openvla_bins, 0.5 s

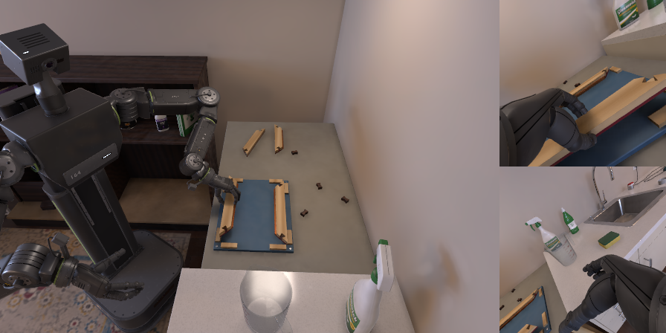R -285 244 704, 63 -10 77, 60 69 -41, 81, tips 13 -10 103, 18 89 104, 3 90 105, -11 90 102, -24 88 86. L -77 132 1106, 21 84 50, -98 15 16, 33, tips 12 -17 104, 19 -61 105, 6 -64 105, -9 -36 47, -18 -35 43. Base. Camera 881, -1 -75 -66

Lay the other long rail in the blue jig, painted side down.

128 128 128 128 128 128 255 128 128 128 128 128 128 128 128 128 128 128 128 128 128 128 129 128 129 128 128 128 57 128 128 128 128 128 128 128 128 128 128 128 128 128 128 128 128 128 128
